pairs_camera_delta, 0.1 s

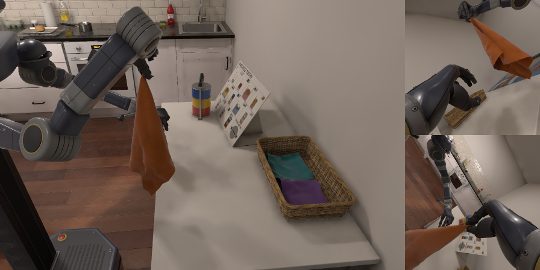R -155 -172 766, 13 51 85, -42 -75 51, 0, tips 14 38 126, 24 47 125, 8 49 126, -10 43 56, -22 42 51. L -158 -13 1099, 55 79 -28, -32 51 80, 35, tips 15 -22 124, 24 -72 125, 6 -72 125, -10 -40 66, -21 -39 59. Base. Camera 1604, 0 -83 -55

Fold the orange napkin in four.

R: position x=+0 y=+0 z=+0 thumb thumb_x=+3 thumb_y=+26 thumb_z=-11 index index_x=-3 index_y=-8 index_z=-3 middle middle_x=-4 middle_y=-12 middle_z=-7 ring ring_x=+0 ring_y=+0 ring_z=+0 little little_x=+1 little_y=-1 little_z=+0 | L: position x=-1 y=+1 z=-3 rotation rx=-2.9 ry=-0.6 rz=-0.5 thumb thumb_x=+0 thumb_y=+0 thumb_z=+0 index index_x=+0 index_y=+1 index_z=+0 middle middle_x=+0 middle_y=+1 middle_z=+0 little little_x=+0 little_y=+0 little_z=+0 | base forward=+0 left=+0 turn_left=+0.0
